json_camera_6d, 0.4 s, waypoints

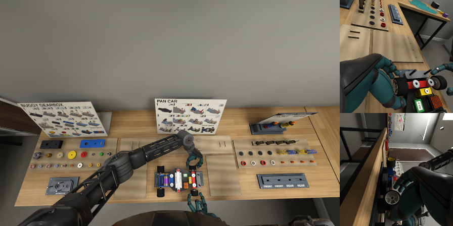R 148 481 706, -19 -65 74, -94 -10 -33, 56, tips 16 10 125, 24 82 126, 6 81 126, -10 42 58. L 145 331 763, -21 92 34, -94 -9 -33, 56, tips 13 -10 124, 25 -82 125, 6 -82 125, -10 -42 58. Base. Head 0 69. Camera 886, 0 -36 -93
{"right": {"position": [0.148, 0.481, 0.706], "rotation": [-0.287, 0.755, 0.589, -0.938, -0.099, -0.331], "gripper": 0.056, "thumb": [0.016, 0.010, 0.125], "index": [0.024, 0.082, 0.126], "middle": [0.006, 0.081, 0.126], "ring": [-0.010, 0.042, 0.058]}, "left": {"position": [0.145, 0.331, 0.763], "rotation": [0.272, 0.387, -0.881, -0.939, -0.093, -0.331], "gripper": 0.056, "thumb": [0.013, -0.010, 0.124], "index": [0.025, -0.082, 0.125], "middle": [0.006, -0.082, 0.125], "ring": [-0.010, -0.042, 0.058]}, "base": [0.000, 0.000, 0.000], "head": [-0.002, 1.201]}

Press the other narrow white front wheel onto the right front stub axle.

{"right": {"position": [0.156, 0.497, 0.657], "rotation": [-0.287, 0.755, 0.589, -0.938, -0.099, -0.331], "gripper": 0.059, "thumb": [0.015, 0.010, 0.125], "index": [0.024, 0.084, 0.126], "middle": [0.006, 0.084, 0.125], "ring": [-0.010, 0.041, 0.066]}, "left": {"position": [0.152, 0.290, 0.731], "rotation": [0.271, 0.387, -0.881, -0.939, -0.094, -0.330], "gripper": 0.059, "thumb": [0.014, -0.009, 0.124], "index": [0.024, -0.084, 0.125], "middle": [0.006, -0.083, 0.125], "ring": [-0.010, -0.040, 0.065]}, "base": [0.000, 0.000, 0.000], "head": [-0.005, 1.201]}
